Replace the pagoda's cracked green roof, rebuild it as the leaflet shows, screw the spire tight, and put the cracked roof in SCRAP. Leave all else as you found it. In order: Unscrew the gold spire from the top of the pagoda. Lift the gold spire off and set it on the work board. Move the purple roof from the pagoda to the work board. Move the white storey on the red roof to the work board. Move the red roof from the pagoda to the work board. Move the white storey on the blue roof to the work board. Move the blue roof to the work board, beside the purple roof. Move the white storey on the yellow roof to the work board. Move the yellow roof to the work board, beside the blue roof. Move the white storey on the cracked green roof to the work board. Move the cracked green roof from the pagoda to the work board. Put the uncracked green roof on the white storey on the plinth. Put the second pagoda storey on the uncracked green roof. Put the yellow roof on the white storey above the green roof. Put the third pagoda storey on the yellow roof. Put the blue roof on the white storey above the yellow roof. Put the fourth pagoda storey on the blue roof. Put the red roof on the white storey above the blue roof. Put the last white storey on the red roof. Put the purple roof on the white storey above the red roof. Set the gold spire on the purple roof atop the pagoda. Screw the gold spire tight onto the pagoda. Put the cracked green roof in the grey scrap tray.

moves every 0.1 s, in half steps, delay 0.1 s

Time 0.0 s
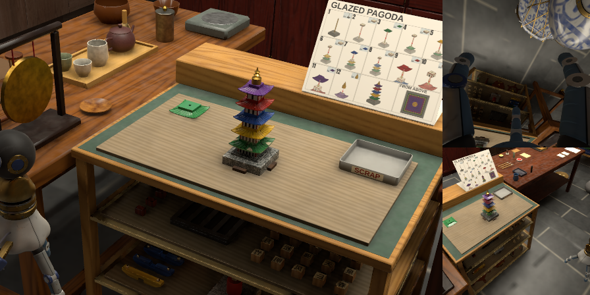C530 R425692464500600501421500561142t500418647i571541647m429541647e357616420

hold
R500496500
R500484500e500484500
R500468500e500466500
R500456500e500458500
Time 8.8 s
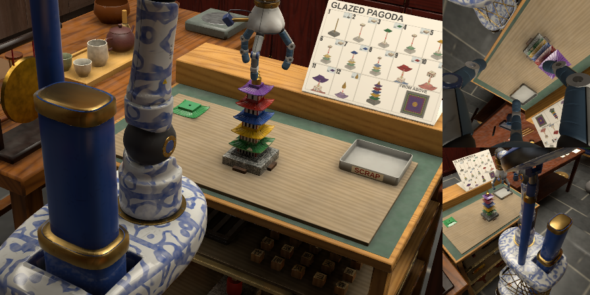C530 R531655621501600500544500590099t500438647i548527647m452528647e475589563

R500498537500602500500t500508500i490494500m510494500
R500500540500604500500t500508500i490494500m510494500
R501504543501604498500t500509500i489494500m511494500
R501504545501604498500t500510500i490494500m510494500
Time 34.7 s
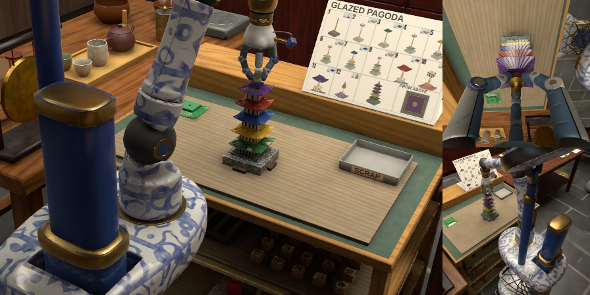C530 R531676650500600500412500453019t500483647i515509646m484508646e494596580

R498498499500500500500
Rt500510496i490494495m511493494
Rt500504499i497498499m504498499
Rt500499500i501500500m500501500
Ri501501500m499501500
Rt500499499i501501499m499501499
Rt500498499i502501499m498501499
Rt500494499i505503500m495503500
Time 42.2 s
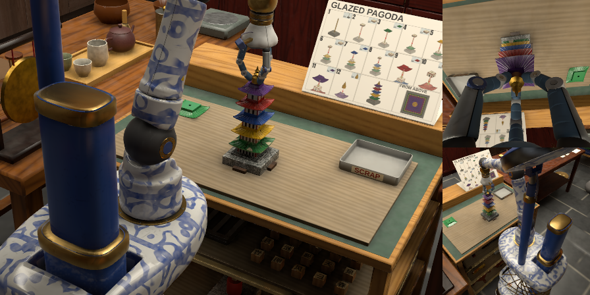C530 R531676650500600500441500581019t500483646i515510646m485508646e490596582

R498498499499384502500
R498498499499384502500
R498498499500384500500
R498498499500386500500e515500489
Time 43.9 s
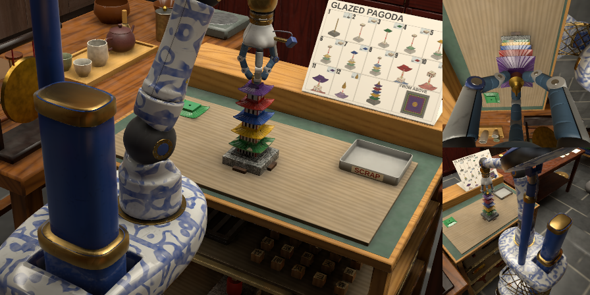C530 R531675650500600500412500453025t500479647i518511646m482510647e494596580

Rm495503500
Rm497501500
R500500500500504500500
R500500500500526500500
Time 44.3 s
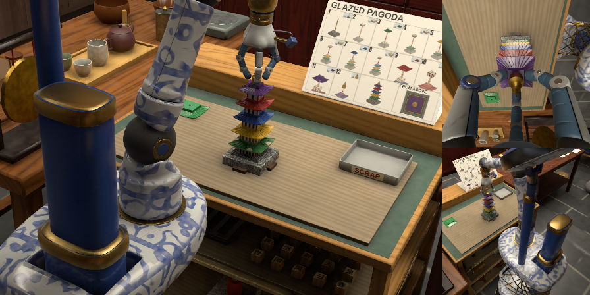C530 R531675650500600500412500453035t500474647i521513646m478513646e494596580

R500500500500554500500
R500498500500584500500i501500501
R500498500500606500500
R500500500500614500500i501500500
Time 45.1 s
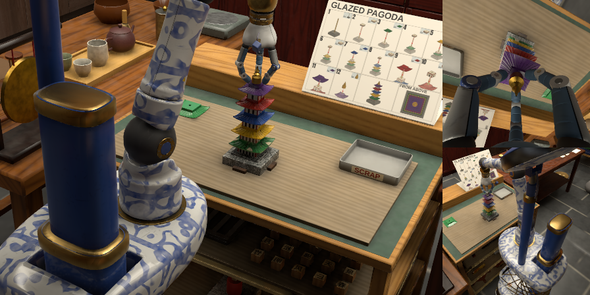C530 R531675650500600500429500570035t500474647i522513646m478512646e491596582

R500500500500616500500
R500500500501616498500
R500500500500616497500
R498500499500616500500
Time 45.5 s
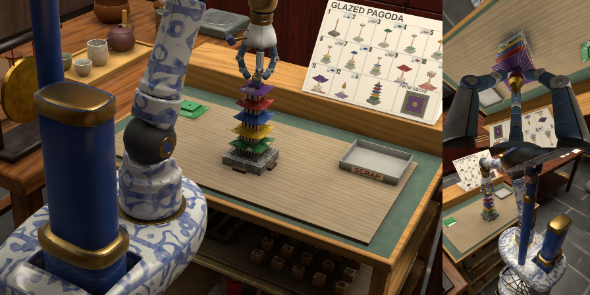C530 R531675650500600500510500600035t500474647i522513646m478512646e489595583

R500500500500616500500
R501498498500616500500
R500500500500616500500
R500500500500616500500
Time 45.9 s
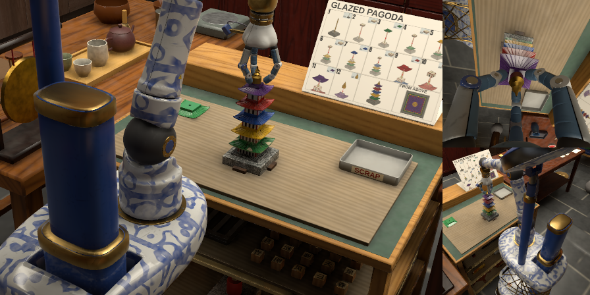C530 R531675650500600500589500546035t500474647i522513646m478512646e486595584

R500500500500616497500
R500500500500618497500
R500500500500618500500
R500500500500616500500
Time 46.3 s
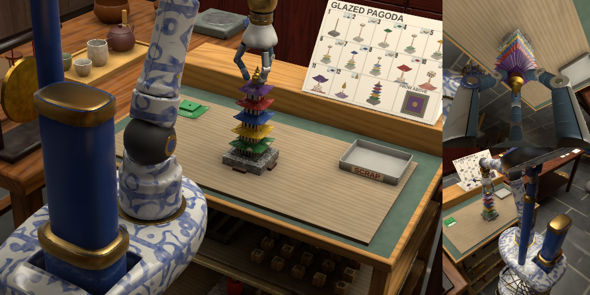C530 R531676650500600500591500459035t500474647i522513646m478512646e485596586

R501498498500616497500
R498498499500616497500
R500500500500612500500
R500500500500594500500
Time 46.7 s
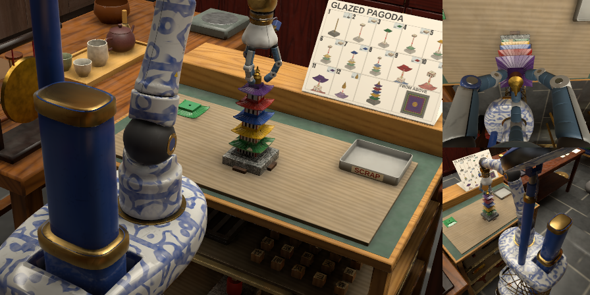C530 R531675650500600500536500407035t500474647i522513646m478512646e483596587

R500500500500570500500
R500500500500538500500
R500500500
hold
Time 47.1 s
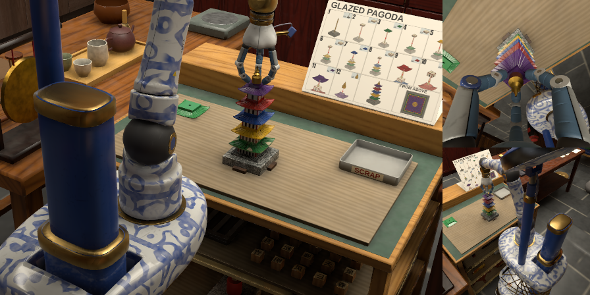C530 R531676650500600500483500401035t500474647i522513646m478512646e482596588

hold
Rt500505500i496498500m504498500
hold
Rt500505500
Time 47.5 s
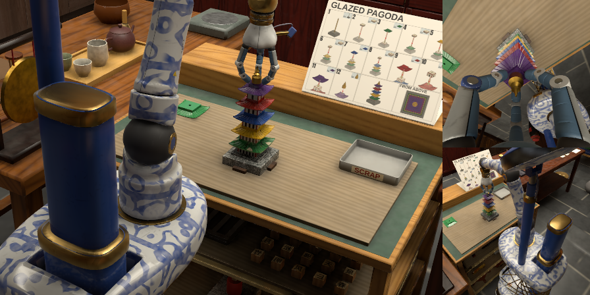C530 R531676650500600500483500401030t500478647i520511646m480511646e482596588

Rt500505500i496498500m504498500
Rt500505500i496498500m504498500
Rt500501499i496498500
Rt500500499i496498500m502499500
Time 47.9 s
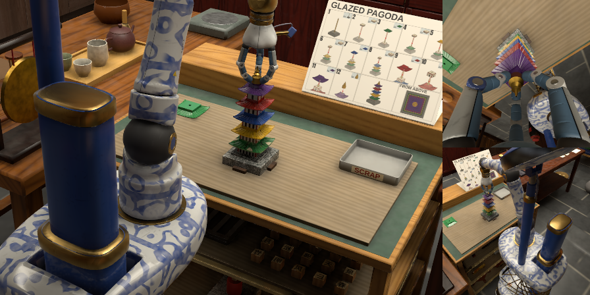C530 R531675650500600500484500401023t500480647i517509647m483510647e482596588

Rt500505498i497498498m504498498
Rt500512496i490494495m511494495
Rt500515494i486492492m515492492
R501498498500486500500
R501498498500460500500i486491492m514492492
R501498498500430500500t500514493i484490490m517491490
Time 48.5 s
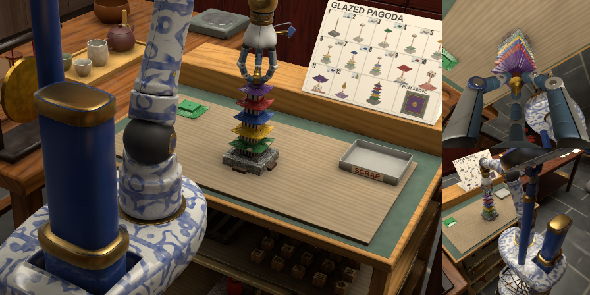C530 R531676650500600500492500400019t500483647i515509646m484509646e482596588

R501498498500404500500t500516492i483489489m519490489
R501498498500388500500t500517492i482488489
R501498498502384501500m520490489
R501498498502384501500
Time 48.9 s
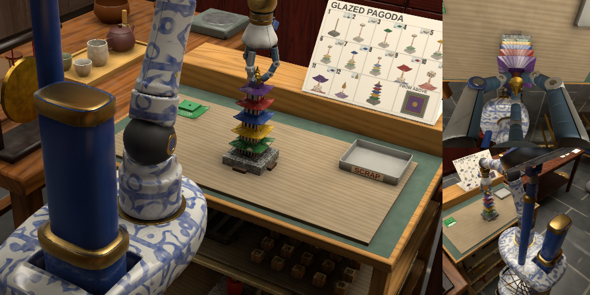C530 R531676650500600500562500421019t500483646i515509646m484508646e483596587

R501498498500382500500
R501498498500382500500
R501498498499384502500
R500498500499384502500
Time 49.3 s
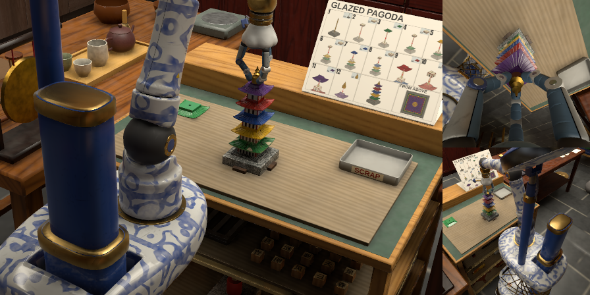C530 R531676650500600500600500509019t500483647i515509646m485508646e486595585

R500498500502384501500
R500498500502384501500
R500498500500384500500
R500498500500384500500
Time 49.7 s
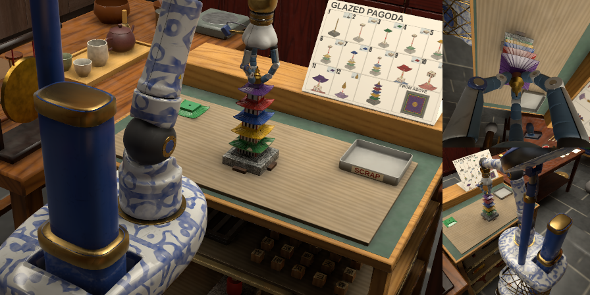C530 R531676650500600500565500576019t500483646i515509646m485508646e487595584

R500498500499382502500
R500498500499382502500
R500498500500384500500
R500498500500384500500
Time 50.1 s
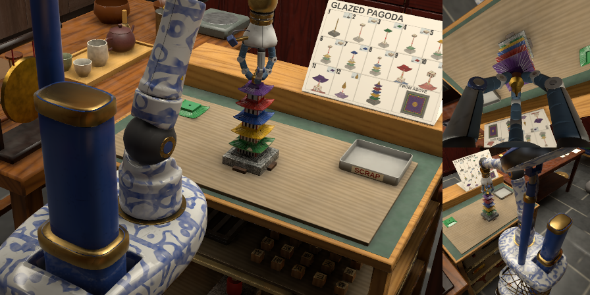C530 R531675650500600500470500596019t500483647i515509646m485508646e489595582

R500498500499384502500
R500498500499384502500t500516492i482487488m519491489
R498498499500384500500
R498498499502384501500
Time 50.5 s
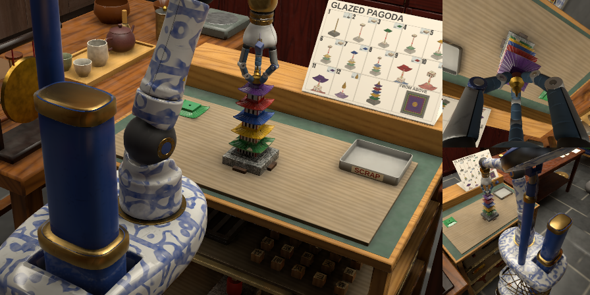C530 R531675650500600500412500547019t500483646i515509646m485509646e491596582

R501498498500384503500
R501500498500396500500
R498500499500416500500
R498496499500446500500
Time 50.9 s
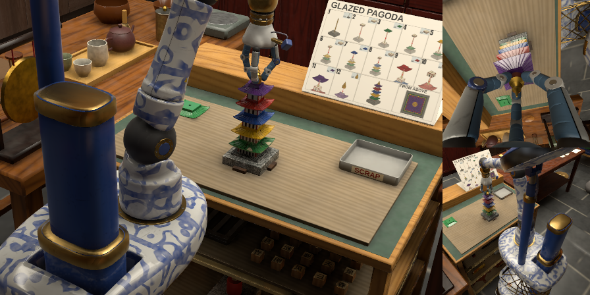C530 R531675650500600500405500468019t500483646i516509646m485509646e493596580

R501492498500476500500
R500490497
Rt500511495i487491492m513493493
R500496500t500513494i485490491m515492492
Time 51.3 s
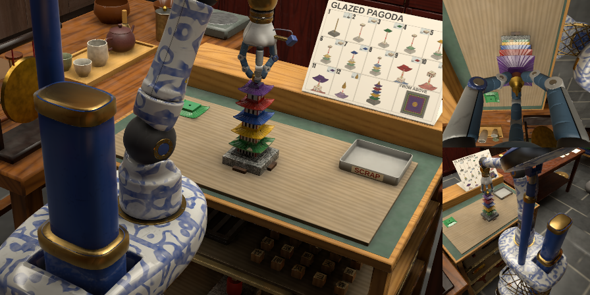C530 R531674650500600500412500452019t500483647i516509646m485509646e493596580

Rt500514493i483489489m517491490
Rt500516492i481488488m519490489
R501488498t500512494i485491491m514493492
R501468498t500511495i486491492m513493493
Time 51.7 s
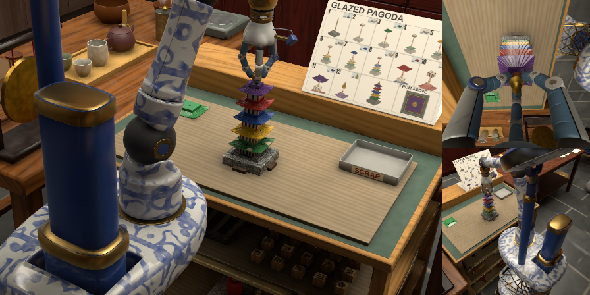C530 R531673650500600500412500452019t500483647i516509646m485509646e493596580

R513456488
R540456468t500512494i485490491
R566468451t500514494i483489490m516491491
R580486440t500515493i481488489m517490490
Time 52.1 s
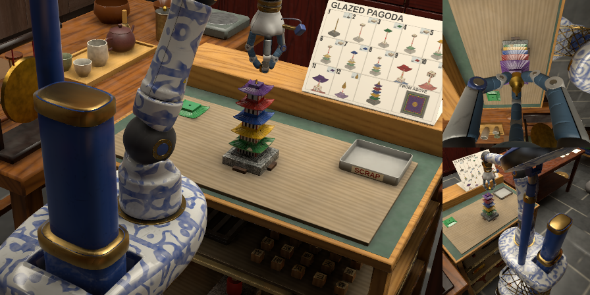C530 R539664644500600500412500452019t500483647i516509646m485509646e493595577

R584500435t500516492i480488488m518489489
R585508434
R583520437
R576538441
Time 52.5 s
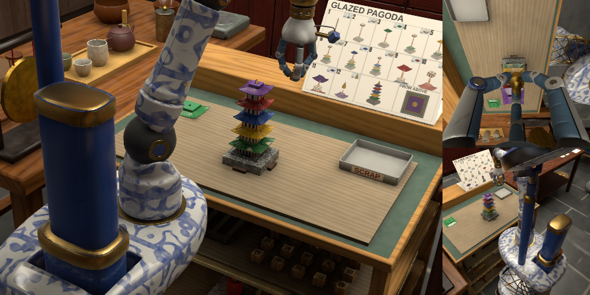C530 R558666630500600500412500452019t500483647i516509646m485509646e500597574

R560550454500518500500
R539552470500552500500
R524558481498574499500
R513568488500578497500
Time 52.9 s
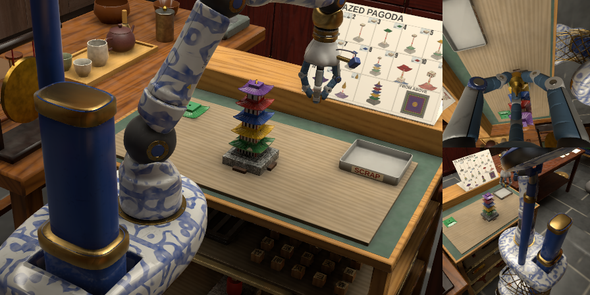C530 R568677623499600500403499476019t500483647i516509646m485509646e505599574

R508578494500578497500
R501586498498580499500
R500590500498580499500
R500592500500580497500
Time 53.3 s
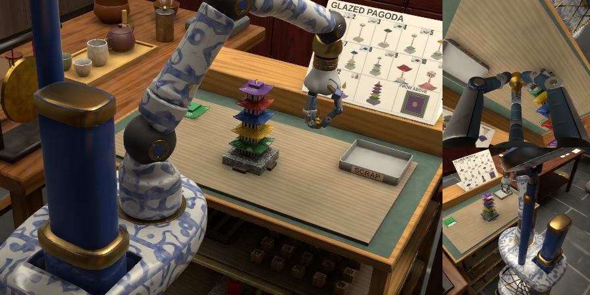C530 R570695622500600500407500536019t500483647i516509646m485509646e508601577

R497592500501580498500
R497592500500578500500
R500592500500578500500
R500594500501580498500
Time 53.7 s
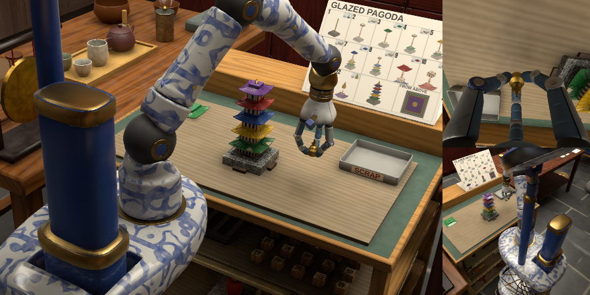C530 R570719622499600500450500587019t500483647i516509646m485509646e514609586

R500582500500570497500
R497564500498554499500
R497546500500536500500
R500532500
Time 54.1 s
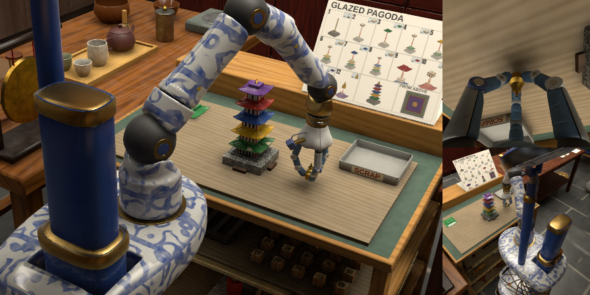C530 R569734622500600500491500600019t500483647i516509646m485509646e518615593

R501520498
hold
hold
hold
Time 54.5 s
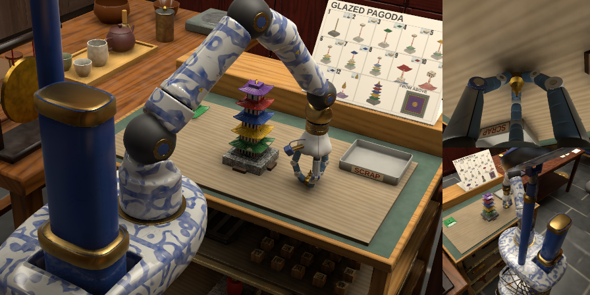C530 R570737622500600500492500600019t500483647i516509646m485509646e519617593

Rt500508496i489494494m509495495
Rt500501500i499500500m501500500
Rt500499500i501500500m499500500
Rt500498500i501501500m499501500
Rt500498499i502501499m499501499
Rt500498499m498501499
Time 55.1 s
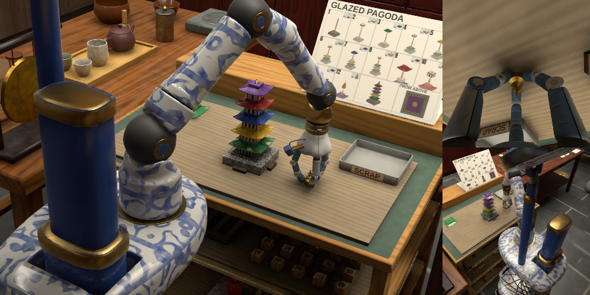C530 R570736622500600500492500600024t500480647i518510646m483510646e519617593

Rt500492500i507504500m493504500
Rt500490500i508505500m491505500
Ri507504501m493504501
hold
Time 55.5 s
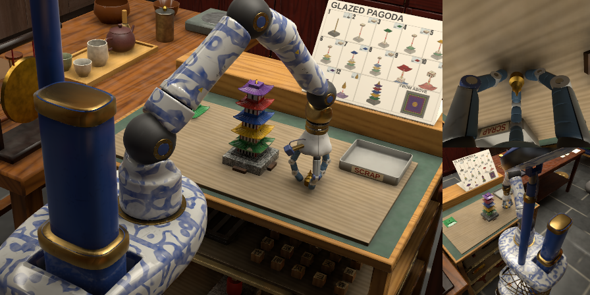C530 R570736622500600500492500600039t500472647i524514646m477514646e519617593

hold
Rm499500500
R500492500
R500476500
R500454500
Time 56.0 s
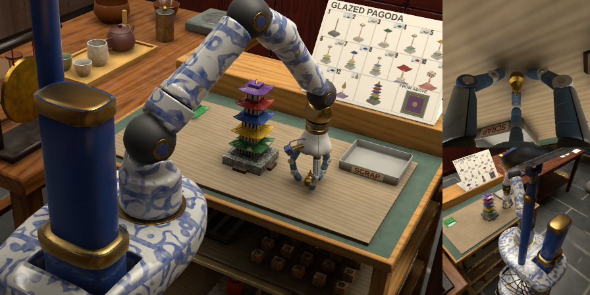C530 R570736622500600500492500600044t500470646i526515647m474515646e519616593

R500434500
R500432500
R500446500
R500466500
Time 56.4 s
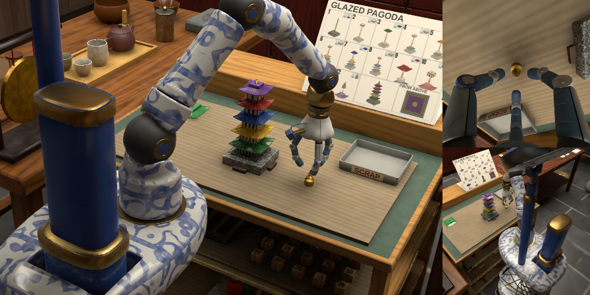C530 R569722622500600500492500600044t500470646i526515647m474515646e513609589

hold
hold
hold
Rt500505502i502501500m498501500
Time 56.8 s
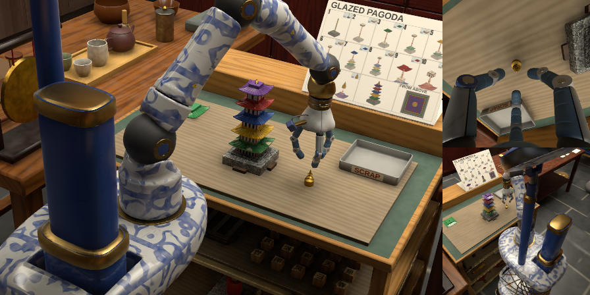C530 R569719622500600500492500600044t500470646i526515647m474515646e513609589

Rt500510499
Rt500512497
Rt500514495
Rt500512496
